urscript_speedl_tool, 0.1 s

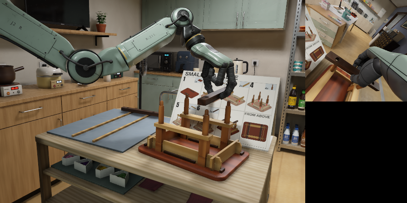R 214 147 800, 5 100 1, 80 -4 -60, 21, tips 20 36 148, 31 76 150, 9 77 149, -14 51 67. Base. Camera 381, 0 22 98, 100 -2 0

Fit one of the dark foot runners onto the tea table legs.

speedl(in_tool([-0.010, 0.025, 0.045, 0.06, -0.10, 0.14]), a=5)
rq_move(241)
set_thumb([0.000, 0.000, 0.000])
set_index([0.000, 0.000, 0.000])
set_middle([0.000, 0.000, 0.000])
set_ring([0.000, 0.000, 0.000])
set_base([0.000, 0.000, 0.00])
